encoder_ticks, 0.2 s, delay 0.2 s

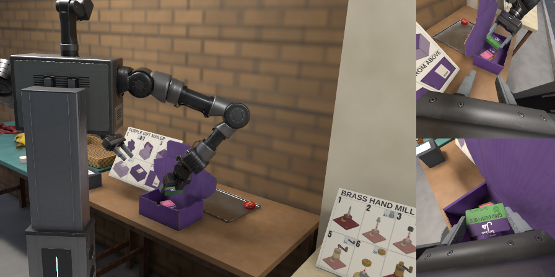R joints 3 78 -104 125 51 -14 -145, 207 -370 129, 62 32 -72, 47 -88 0, 83. L joints 44 5 -63 92 -70 -10 -141, 343 -148 226, -33 -72 -61, -91 41 0, 45. Torso joints 925. Base. Camera -1390 -499 787, 97 -1 -25, 0 -100 5
2084,2932,862,3468,2628,1891,397,83,2544,2101,1337,3100,1254,1935,446,45,925,0,0,2048

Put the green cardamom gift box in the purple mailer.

2096,2922,871,3468,2612,1874,400,75,2544,2101,1337,3099,1254,1936,445,45,925,0,0,2048
